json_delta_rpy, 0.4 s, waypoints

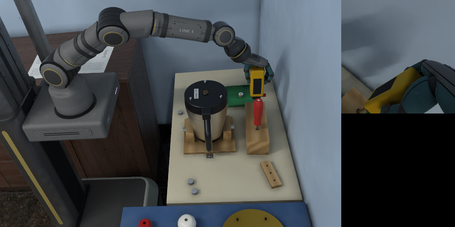R 688 19 212, 2 1 -100, 100 -6 2, 36, tips 12 12 104, 18 60 105, 4 61 105. Base. Camera 550 -928 952, -13 73 -67, 99 6 -13

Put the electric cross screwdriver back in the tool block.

{"arm": {"position": {"x": 0.0, "y": 0.0, "z": -32.0}, "grip": 0.27, "thumb": {"thumb_x": 3.0, "thumb_y": 34.8, "thumb_z": -11.0}, "index": {"index_x": -0.7, "index_y": -23.2, "index_z": -8.1}, "middle": {"middle_x": 0.1, "middle_y": -13.3, "middle_z": -4.5}}, "base": {"forward": -0.7, "left": -0.9, "turn_left": 0.0}}
